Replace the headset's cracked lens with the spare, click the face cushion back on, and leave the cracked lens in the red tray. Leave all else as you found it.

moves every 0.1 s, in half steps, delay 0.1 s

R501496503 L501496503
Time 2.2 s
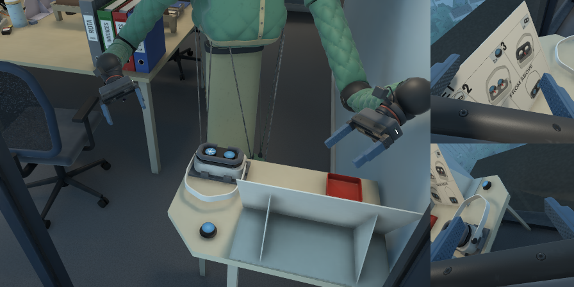C539 R428661493539540417410534474110e392671660 L573634414422552465477529593110e632670541

R512500502499498502500 L494502511501502498500
R530502502500494504500 L484508523501504498500
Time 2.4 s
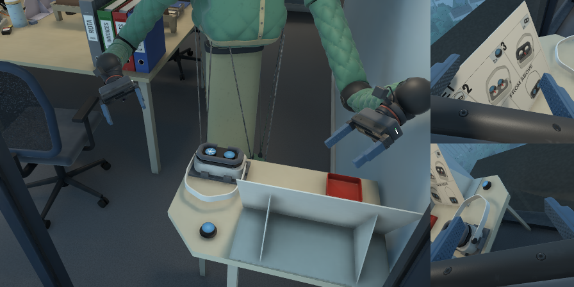C539 R428661493539540417410534474110e392670660 L573634414422552465477529593110e632670540

R555508502503486508500 L466520539505506496500
R582514502502478513500 L446530556506510492500
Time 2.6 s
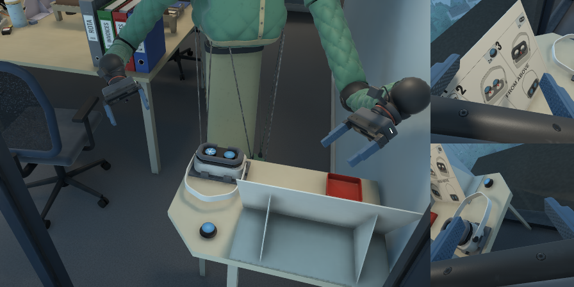C539 R432662493541541419410532471110e392671660 L570636417422553467479528594110e632670541

R601518501501474516500 L433536569507512490500
R606522499501472519500e467504429 L430540574509514491500
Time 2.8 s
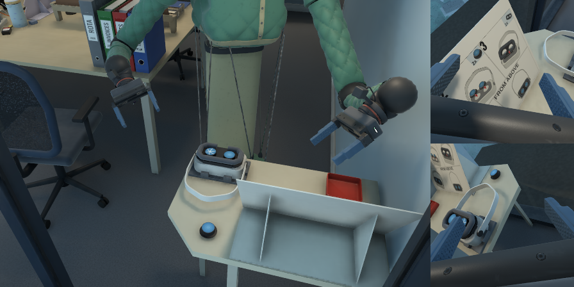C539 R445665493547545424412527461110e389672653 L562641425423558472485526595110e631674545

R603522497503468520500e460500416 L431540577509514491500
R598524497503468520500e462500408 L428544578510514489500
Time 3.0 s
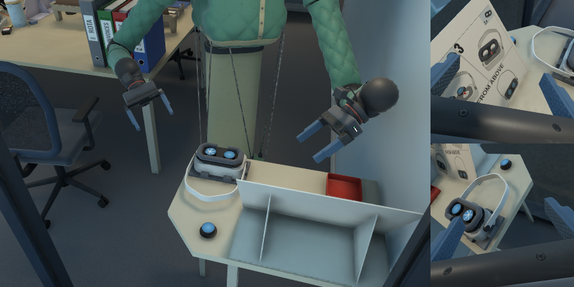C539 R453667492551548428414522454110e387672650 L556644431424560477490524597110e630675546

R590524497503468520500e466498406 L428542578510514489500
R582524498503468520500e468496402 L430542579509516491500
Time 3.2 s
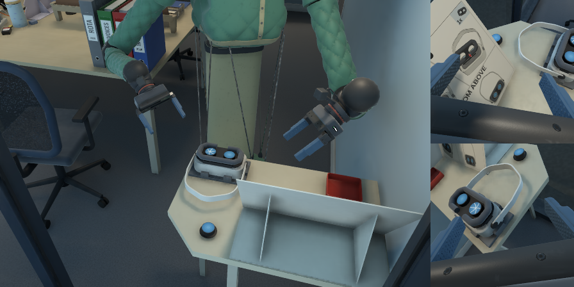C539 R463670492555553435419516444110e383672641 L548650439425564483495521598110e628678549

R573524498504468518500e469494398 L431540577509516491500
R565524496504468518500 L431542577510514489500
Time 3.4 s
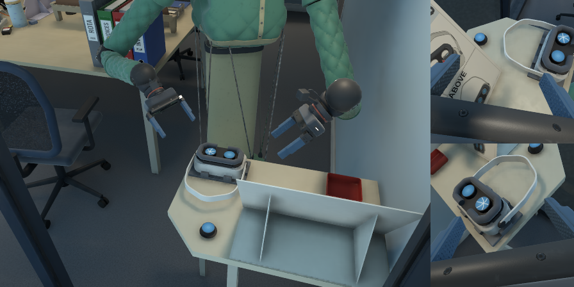C539 R472673491558558443425511435110e380671631 L540654448427567489502518598110e627680552

R557524494503468520500 L432542575508514488500
R548524494503468520500 L431542577510514489500
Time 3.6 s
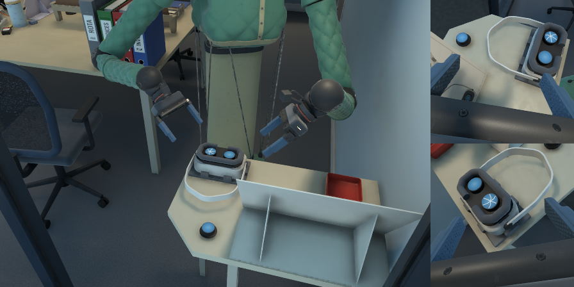C539 R480677490560564452434506425110e376670616 L530661458430572497509513599110e623683555

R539524493504468518500 L431542577509514491500
R531522493504470518500 L434542576509514491500
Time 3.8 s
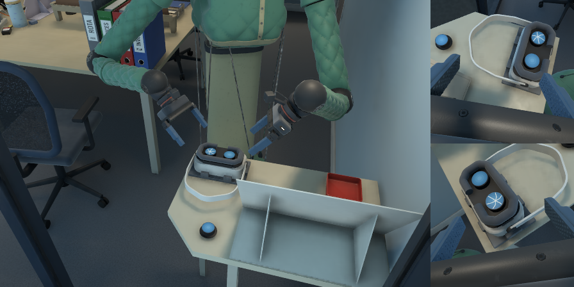C539 R484679489561568458441503419110e375670611 L524665464432574502513510599110e622684556

R519516494502476514500 L436540575510514489500
R513510498502484510500 L437538573509514491500
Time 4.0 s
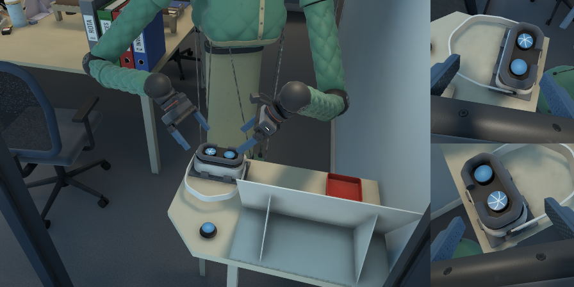C539 R487682488560573467451500413110e373667600 L515671474436577509520505598110e617687558

R506504501502492505500 L452530558506512492500
L467520542505508494500
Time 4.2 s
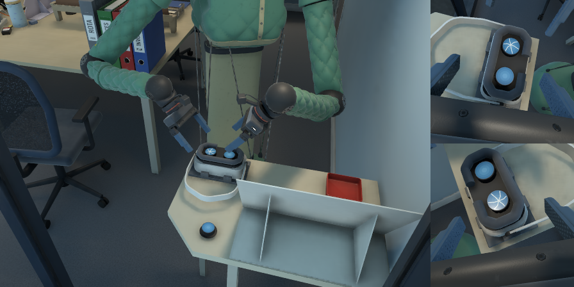C539 R487683488560574469454500411110e373667597 L509675481439578514524502597110e615689560

R504496502 L484508521
hold
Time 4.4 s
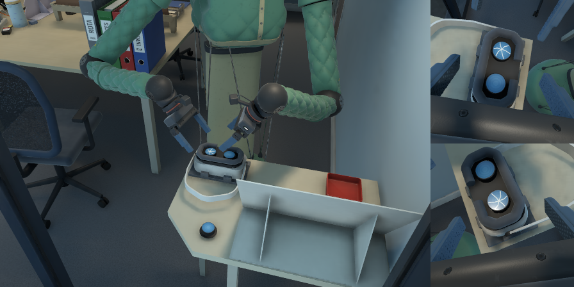C539 R487683488560574470455500411110e373667597 L507676483441579516526500597110e614689560

L501498503
hold
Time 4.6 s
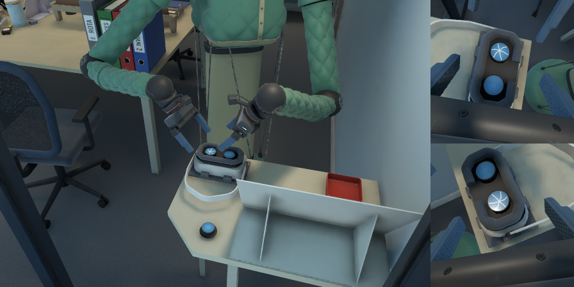C539 R487683488560574470455500411110e373667597 L507676483441579516526500597110e614689560

hold
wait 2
R503496504 L503494504
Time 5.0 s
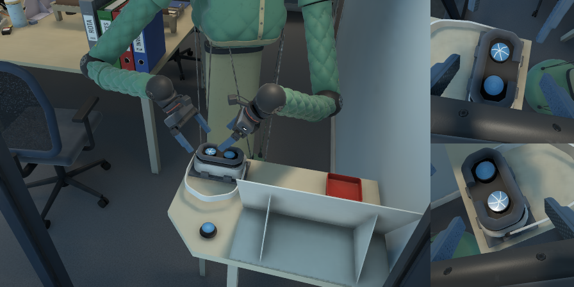C539 R487683488560574470455500411110e373667597 L507676483440579516526500597110e614689560

hold
R503496504 L503494504
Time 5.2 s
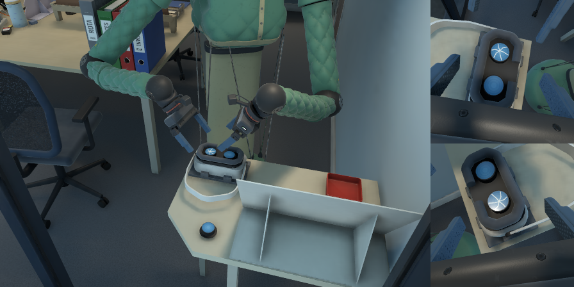C539 R487683488560574470455500411110e373667597 L507676483440579516526500597110e614689560

hold
hold
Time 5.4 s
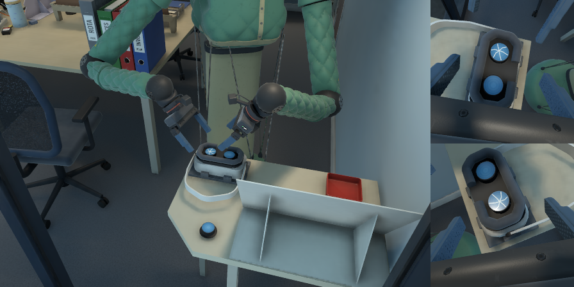C539 R487683488560574470455500411110e373667597 L507676483440579516526500597110e614689560

R503504504498496499500 L499512502
R504514502498492499500 L495528502
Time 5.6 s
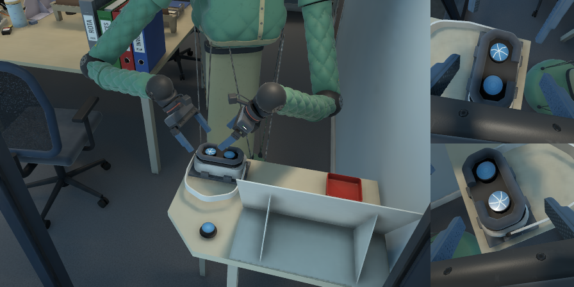C539 R487683488560574470455500411110e373667597 L507676483440579516526500597110e614689560

R505526503498486499500 L489548503499500497500
R506534501499480497500 L487560504
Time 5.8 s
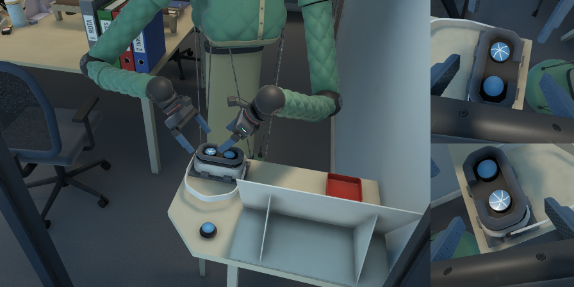C539 R488685488561574471457500410110e373667597 L506679483440579516526500597110e613690561

R508540502499478497500 L489562503
R508542502499480497500 L495552502
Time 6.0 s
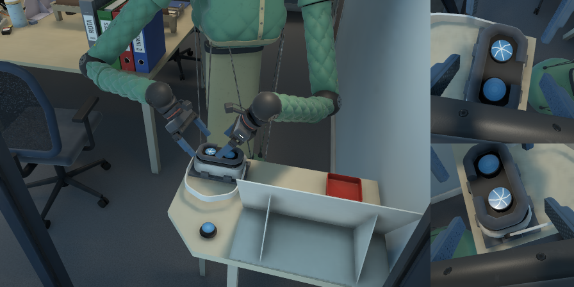C539 R489690488564573477466500406110e372666595 L504688484441580516526500597110e613691564

R511542501499486497500 L499538502
R511538501498492499500 L501526503
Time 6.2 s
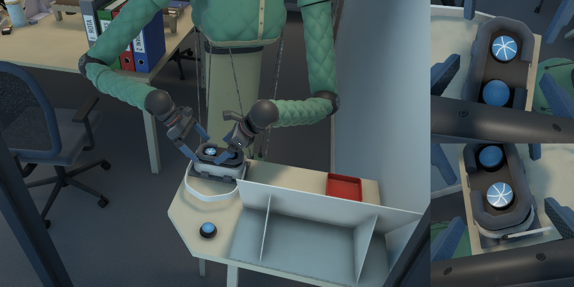C539 R489694488566572480471500404110e372666595 L504692483441580516526500597110e613692565

R511528501 L501514503
R508520502
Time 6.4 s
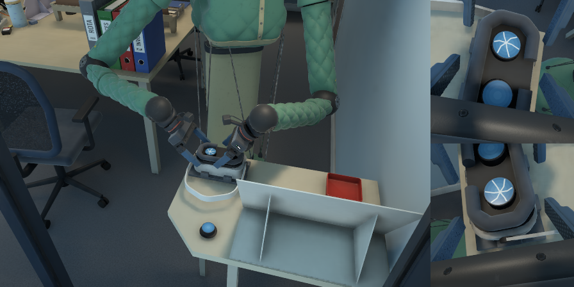C539 R490699488567572482475500403110e374668594 L504696484441579516526500597110e613693567

R506510501500500500500
hold
